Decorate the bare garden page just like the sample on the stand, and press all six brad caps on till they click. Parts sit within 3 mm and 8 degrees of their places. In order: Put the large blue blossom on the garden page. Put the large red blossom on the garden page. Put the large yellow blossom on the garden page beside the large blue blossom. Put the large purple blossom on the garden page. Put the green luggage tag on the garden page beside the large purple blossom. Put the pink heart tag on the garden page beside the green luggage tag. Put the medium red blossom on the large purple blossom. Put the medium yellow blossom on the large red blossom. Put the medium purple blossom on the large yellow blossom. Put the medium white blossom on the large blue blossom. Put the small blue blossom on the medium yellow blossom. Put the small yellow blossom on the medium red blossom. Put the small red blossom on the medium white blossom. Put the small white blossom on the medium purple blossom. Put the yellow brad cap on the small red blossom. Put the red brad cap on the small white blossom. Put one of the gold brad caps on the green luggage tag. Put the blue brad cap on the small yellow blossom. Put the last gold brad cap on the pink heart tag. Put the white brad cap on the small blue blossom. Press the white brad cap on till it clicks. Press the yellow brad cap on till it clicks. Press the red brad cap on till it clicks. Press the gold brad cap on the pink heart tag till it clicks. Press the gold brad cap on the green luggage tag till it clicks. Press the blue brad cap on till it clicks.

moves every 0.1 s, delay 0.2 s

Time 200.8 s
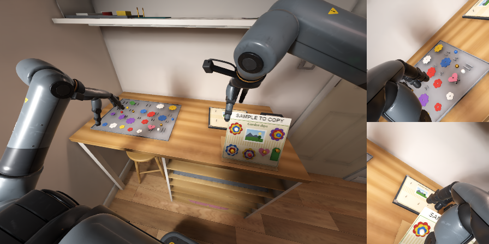C542 R539562336500600499537501593096t517487622i529606624m506607625r482607621e605532266 L424579351500600500463500407096t517513622i529394623m506393625r482393621e389594269 E522542

hold
Lm500502500
Lm500519499r501511502
Lm500544486r504542495
Li500501500m500555464r505563468
Lm500541457r504551450
Lr501524457
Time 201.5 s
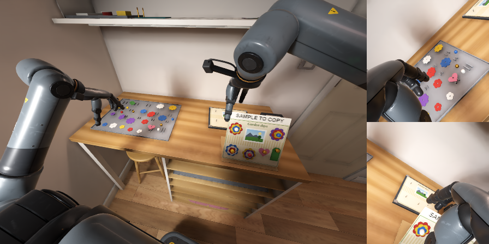C542 R539562336500600499537501593096t517487622i529606624m506607625r482607621e605532266 L424579351500600500463500407085t517513622i529394624m506427617r485423620e389594269 E522542

hold
Lm500501494r500501493
Li500501501m500500495r500499495
L508499497500499500500t500494502i499511502e495494496
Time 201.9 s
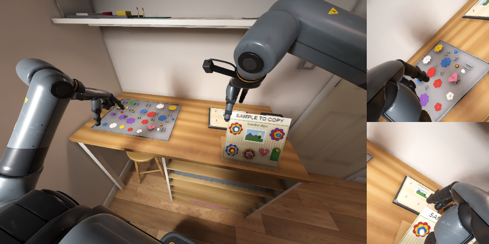C542 R539562336500600499537501593096t517487622i529606624m506607625r482607621e605532266 L424579351500600500463500407070t517513622i529395624m506456579r487461571e389594269 E522542

L520497492t500489502i498516502e491487493
L523496490500498500500t500488501i499513500e493489496
L518497492t500488500i499509499
L513498495t500490500i499510500
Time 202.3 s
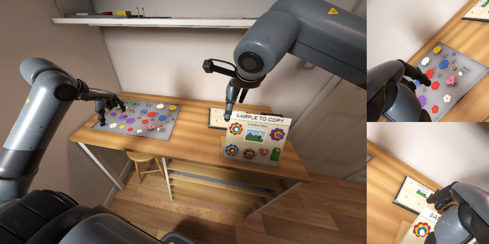C542 R539562336500600499537501593096t517487622i529606624m506607625r482607621e605532266 L430579349499600500464500407056t517505624i528408626m506456575r487460567e387591267 E522542

L511498496t500488500i499512500
L511499496500499500500t500488500i500505500
L509498495500498500500t500490500i500505500e492486494
L508496495501498500500t500498500i500505500r500500499e476453475
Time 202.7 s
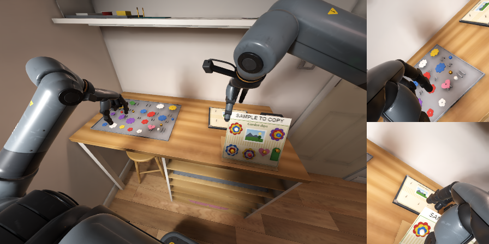C542 R539562336500600499537501593096t517487622i529606624m506607625r482607621e605532266 L435578346499600500466500406036t517491624i526421625m506456575r487460567e387590268 E522542

L505496495501498500500t500503500i500502500e472429464
L500496496500498500500t500499500e480428464
L502496498t500491499i499509498m500500499r500500499e490430472
L511498500500501500500t500499500i500499500m500500501r500500501e499435483
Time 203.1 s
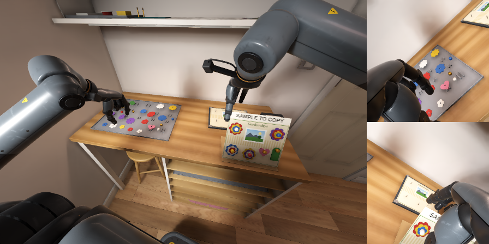C542 R539562336500600499537501593096t517487622i529606624m506607625r482607621e605532267 L438577344499600500469500405030t517487624i526424625m506456575r487460566e379572259 E522542

L512501501t500499500i500498500m500500501r500500501e501459492
L506502500t500502500e501487498
Le500497498
Lm500500499
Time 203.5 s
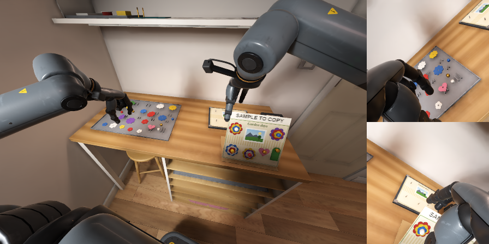C542 R539562336499600499537501593096t517487622i529606624m506607625r482607621e604532267 L442577344499600500468500405026t517483624i526425625m506456575r487460567e376546251 E522542

hold
L501500500
hold
hold
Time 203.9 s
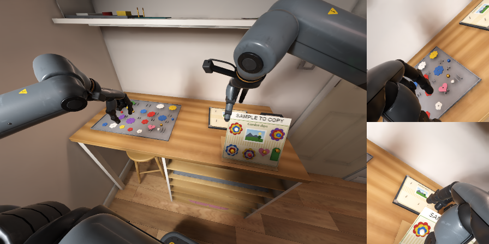C542 R539562336500600499537501593096t517487622i529606624m506607625r482607621e605532267 L442577344500600500468500405026t517483623i526424625m506456575r487460567e377546251 E522542

hold
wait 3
B500500501
B500500506
B500500515
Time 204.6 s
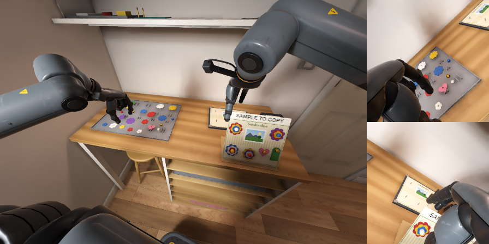C542 R539562336499600499537501593096t517487622i529606624m506607625r482607621e604532266 L442577344500600500468500405026t517483623i526424625m506456575r487460567e377546251 E522542

B500500526
L498500500 B500500536
R498500500 B500500545
B500500553
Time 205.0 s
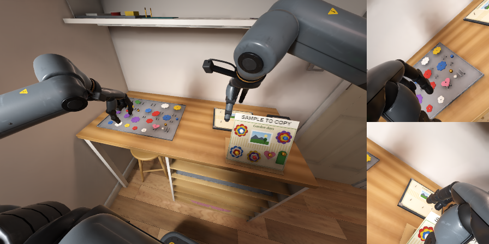C542 R539562336499600499537501593096t517487622i529606624m506607625r482607621e605532265 L442577344499600500468500405026t517483623i526424625m506456575r487460567e377545253 E522542

L499500499 B500500559
B500500565
R499499500 B500500571
B500500575
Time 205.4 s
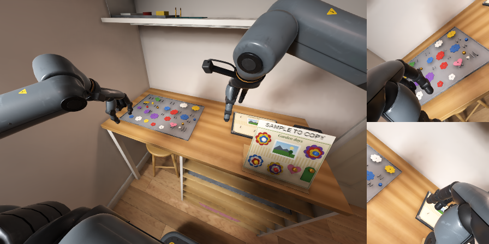C542 R538562336499600499537501593096t517487622i529606624m506607625r482607621e606532264 L442577344500600500468500405026t517483623i526424625m506456575r487460567e378546254 E522542

B500500579
B500500581
L499499499 B500500580
B500500579
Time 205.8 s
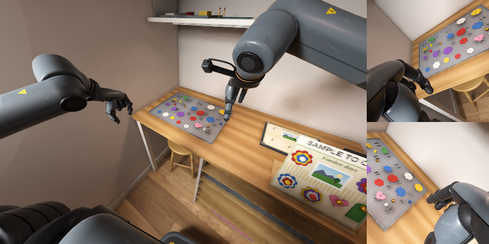C542 R538562336499600499537501593096t517487622i529606624m506607625r482607621e606532263 L442577344500600500468500405026t517483623i526424625m506456575r487460567e378546254 E522542

B500500577
B500500574
L501500500 B500500570
B500500563
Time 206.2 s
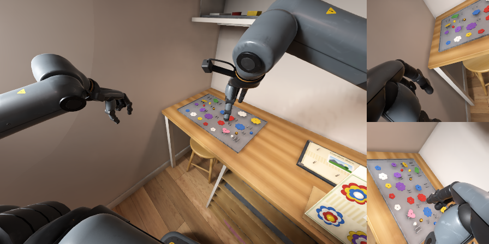C542 R538562336500600499537501593096t517487622i529606624m506607625r482607621e606532264 L441577344500600500468500405026t517483623i526424625m506456575r487460567e378546254 E522542

R501500499 B500500556
B500500547
B500500539
B500500531
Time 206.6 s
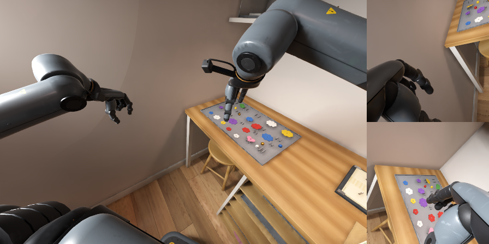C542 R538562336500600499537501593096t517487622i529606624m506607625r482607621e605532265 L442577344500600500468500405026t517483623i526424625m506456575r487460567e378546253 E522542

R502500500 L501500500 B500500521
B500500511
L502500501 B503500502
B514500499
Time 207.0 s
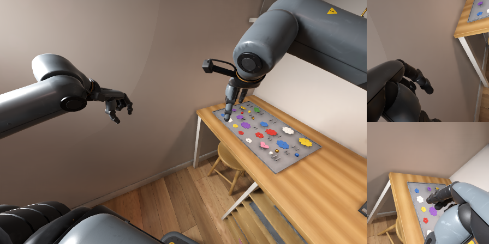C542 R539562336500600499537501593096t517487622i529606624m506607625r482607621e605532266 L442577344500600500468500405026t517483623i526424625m506456575r487460567e377546251 E522542

B528500499
B541500500
L502502505 B551500500
B557500500
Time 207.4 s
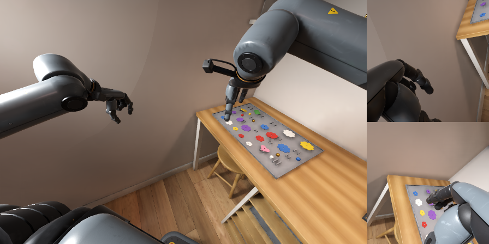C542 R539561336500600500537500593096t517487622i529606624m506607625r482607621e604532266 L442577345500600501468500405026t517483623i526424625m506456575r487460567e376546251 E522542

B558500500
B555500500
B549500500
B540500500
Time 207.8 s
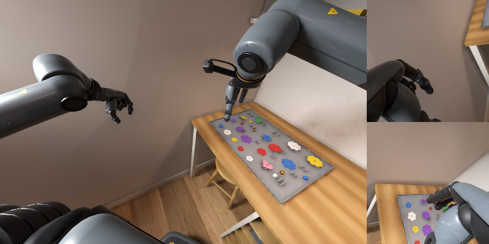C542 R539562336499600499537501593096t517487622i529606623m506607625r482607621e603532263 L442577344499600500468500405026t517483623i526424625m506456575r487460567e375546248 E522542

B527500500
hold
B502500498
B499500492
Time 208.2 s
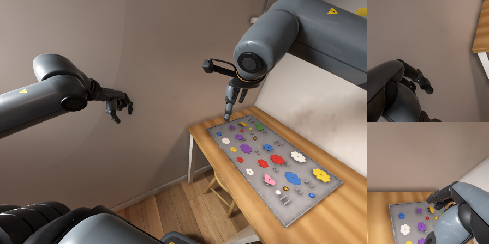C542 R538562335499600499537501593096t517487622i529606623m506607625r482607621e604531264 L442577344499600499468499405026t517483623i526424625m506456575r487460567e376545249 E522542

B499500485
B500500477
R503502502 L503501503 B501500471
B500500465
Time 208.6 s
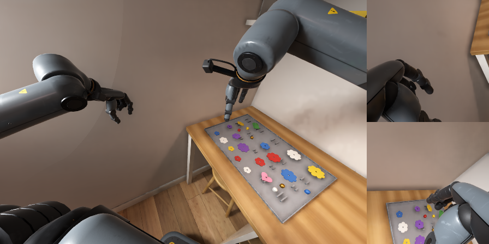C542 R539561336500600499537501593096t517487622i529606623m506607625r482607621e604532268 L442577344500600500468500405026t517483623i526424625m506456575r487460567e377546251 E522542

R501499498 B499500460
B500500455
B500500450
L501500501500501500500 B500500445
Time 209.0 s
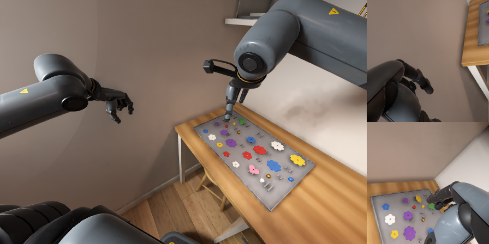C542 R539562336500600499537501593096t517487622i529606623m506607625r482607621e604532268 L442577344500600500468500405026t517483623i526424625m506456575r487460567e376546250 E522542

B500500440
B500500435
L501500499 B500500431
B500500427
